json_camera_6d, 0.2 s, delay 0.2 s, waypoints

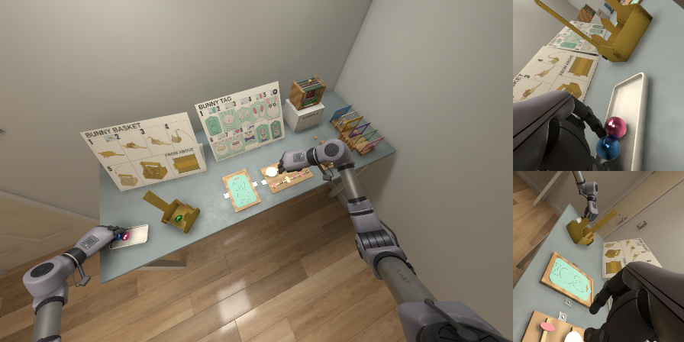R 121 -1 726, -19 26 95, -98 0 -20, 8, tips 15 30 124, 22 62 126, 5 44 74, -11 40 66, -27 38 60. L -586 270 722, -16 14 98, -57 79 -21, 17, tips 14 -25 124, 22 -69 125, 5 -43 71, -11 -40 63, -27 -38 57. Base. Camera 785, 0 -49 -87
{"right": {"position": [0.121, -0.001, 0.726], "rotation": [0.049, 0.967, -0.251, -0.981, -0.001, -0.196], "gripper": 0.008, "thumb": [0.015, 0.030, 0.124], "index": [0.022, 0.062, 0.126], "middle": [0.005, 0.044, 0.074], "ring": [-0.011, 0.040, 0.066], "little": [-0.027, 0.038, 0.060]}, "left": {"position": [-0.586, 0.270, 0.722], "rotation": [0.803, 0.593, 0.048, -0.573, 0.793, -0.207], "gripper": 0.017, "thumb": [0.014, -0.025, 0.124], "index": [0.022, -0.069, 0.125], "middle": [0.005, -0.043, 0.071], "ring": [-0.011, -0.040, 0.063], "little": [-0.027, -0.038, 0.057]}, "base": [0.000, 0.000, 0.000]}

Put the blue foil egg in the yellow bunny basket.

{"right": {"position": [0.121, -0.001, 0.725], "rotation": [0.049, 0.967, -0.251, -0.981, -0.001, -0.196], "gripper": 0.009, "thumb": [0.015, 0.030, 0.124], "index": [0.022, 0.063, 0.126], "middle": [0.005, 0.044, 0.074], "ring": [-0.011, 0.039, 0.065], "little": [-0.027, 0.038, 0.059]}, "left": {"position": [-0.586, 0.270, 0.723], "rotation": [0.803, 0.593, 0.048, -0.573, 0.793, -0.207], "gripper": 0.018, "thumb": [0.015, -0.023, 0.124], "index": [0.022, -0.069, 0.125], "middle": [0.005, -0.044, 0.072], "ring": [-0.011, -0.040, 0.063], "little": [-0.027, -0.038, 0.058]}, "base": [0.000, 0.000, 0.000]}
